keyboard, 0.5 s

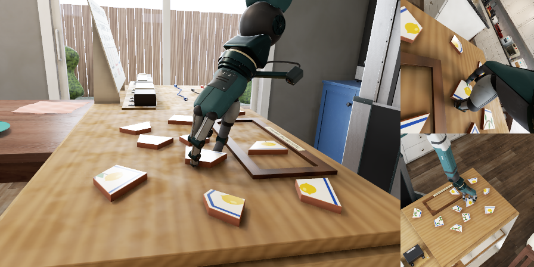R 16 170 447, -16 98 11, -58 0 -81, 33, tips 16 13 124, 15 78 125, 6 45 67. Camera 203, 1 29 96, 100 -3 0

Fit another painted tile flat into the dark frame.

> a24 r1 s5 k18 e31 l13 x15
